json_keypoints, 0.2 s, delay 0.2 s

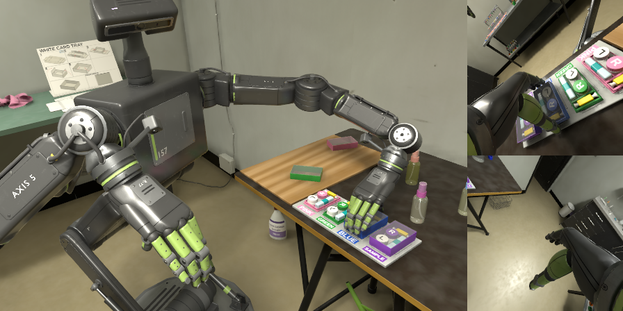R 381 -328 249, 0 0 -100, 100 0 0, 96, tips 15 -12 123, 21 106 124, 4 106 125, -13 107 122, -28 104 102. L 546 179 37, 0 0 -100, 44 90 0, 96, tips 15 12 123, 21 -105 125, 4 -105 125, -12 -105 122, -27 -103 103. Base. Camera 709 -628 620, -51 74 -44, 84 53 -8
{"right": {"points": [381.0, -328.5, 368.5, 322.8, -328.3, 248.6, 438.8, -328.3, 248.4], "thumb": [14.9, -12.0, 123.1], "index": [21.1, 105.6, 124.2], "middle": [3.9, 106.3, 125.3], "ring": [-12.6, 106.7, 121.6], "little": [-28.2, 104.3, 102.2]}, "left": {"points": [545.0, 179.5, 156.5, 571.2, 231.1, 36.4, 519.9, 127.0, 36.6], "thumb": [14.9, 11.7, 123.1], "index": [20.9, -104.5, 124.6], "middle": [3.8, -104.6, 125.1], "ring": [-12.0, -104.9, 121.7], "little": [-27.3, -102.8, 102.9]}, "base": [0.0, 0.0, 0.000]}

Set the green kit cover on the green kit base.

{"right": {"points": [380.9, -328.5, 368.4, 322.8, -328.4, 248.5, 438.8, -328.4, 248.3]}, "left": {"points": [545.1, 179.3, 168.5, 571.3, 230.9, 48.4, 520.0, 126.9, 48.6], "thumb": [15.1, 10.8, 123.3], "index": [20.9, -105.4, 124.3], "middle": [3.8, -104.5, 125.0], "ring": [-11.9, -104.6, 121.6], "little": [-28.2, -103.7, 103.1]}, "base": [-0.1, 0.0, 0.000]}
